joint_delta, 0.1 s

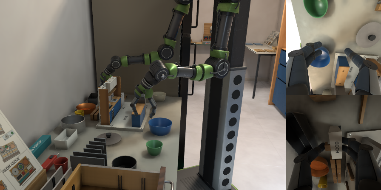R joints 16 11 74 -12 -47 -161, 575 -378 81, 0 0 -100, -87 49 0, 34, tips 0 -26 145, 12 25 146, -12 25 146. L joints 5 0 100 24 -67 142, 525 220 151, 0 0 -100, 87 -50 0, 58, tips 0 38 145, 12 -37 147, -12 -37 147. Torso joints 838. Base. Camera 932 1297 640, -33 -89 -32, -94 35 0

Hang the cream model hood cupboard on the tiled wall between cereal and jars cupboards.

R500498520503482495485t500515495i500487496m500486496 L500500500500500500501t500500500i500500500m500500500 B500500500
